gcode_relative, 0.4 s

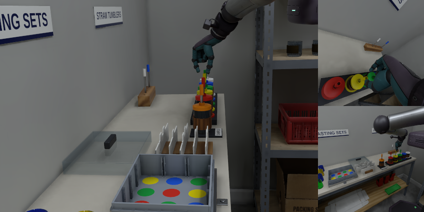R 434 -87 171, 3 -3 -100, 80 -59 4, 16, tips 16 25 124, 15 68 126, 7 43 70, -10 41 62, -22 40 56. Base. Camera 374 1251 385, 16 -95 -25, -99 -16 -5

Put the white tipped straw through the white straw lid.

G91 G1 X67.0 Y-49.8 Z12.3 A0.6 B0.4 C0.0 S16.0
M100 (middle) 0.1 -0.4 2.4
M100 (ring) 0.1 -0.3 2.5
M100 (little) -0.3 0.4 1.1
